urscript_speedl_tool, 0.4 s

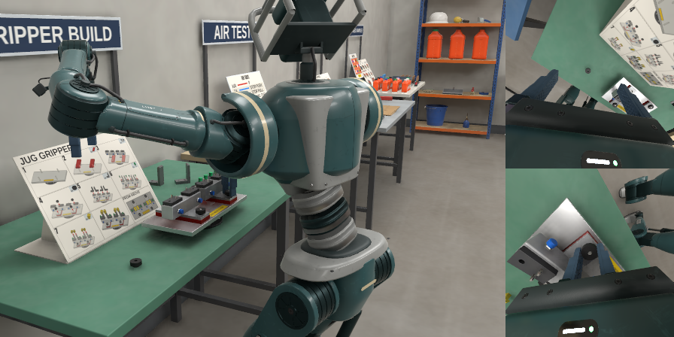R -75 498 1513, -1 100 -2, 64 -1 -77, 27. L -392 262 1133, 0 100 0, -2 0 100, 110. Base. Camera 578, 0 27 96, 100 0 0

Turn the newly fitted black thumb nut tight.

speedl(in_tool([-0.002, 0.000, 0.000, 0.01, 0.02, -1.59]), a=5) # right
rq_move(167) # right
speedl(in_tool([0.000, 0.000, 0.000, 0.00, 0.00, 0.00]), a=5) # left
rq_move(0) # left
set_base([0.000, 0.000, 0.000])
